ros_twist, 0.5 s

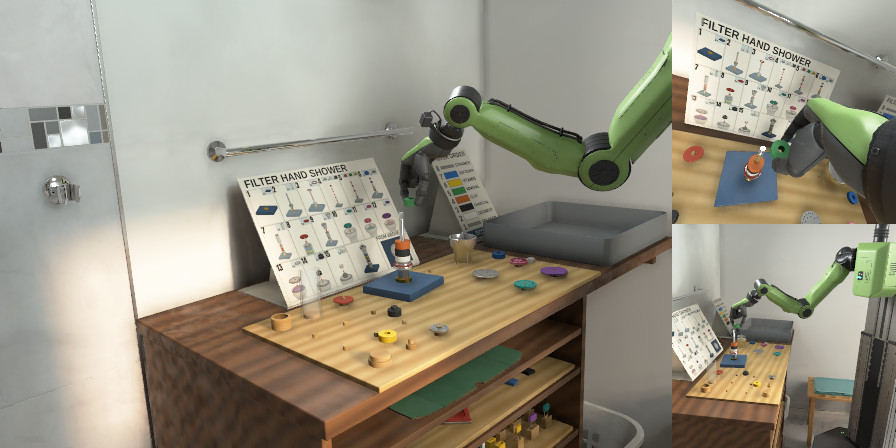R 601 -348 206, 17 13 -98, 62 -79 0, 16, tips 15 25 124, 15 66 125, 7 45 62, -10 43 56. Base. Camera 513 915 427, 19 -96 -21, -98 -19 -6

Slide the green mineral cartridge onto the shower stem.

twist: {linear: {x: 0.037, y: 0.029, z: -0.011}, angular: {x: 0.00, y: 0.00, z: 0.15}}
gripper: {position: 0.001}
thumb: {thumb_x: 0.000, thumb_y: 0.000, thumb_z: 0.000}
index: {index_x: 0.000, index_y: 0.000, index_z: 0.000}
middle: {middle_x: 0.000, middle_y: 0.000, middle_z: 0.000}
ring: {ring_x: 0.000, ring_y: 0.000, ring_z: 0.000}
cmd_vel: {linear: {x: 0.000, y: 0.000}, angular: {z: 0.000}}
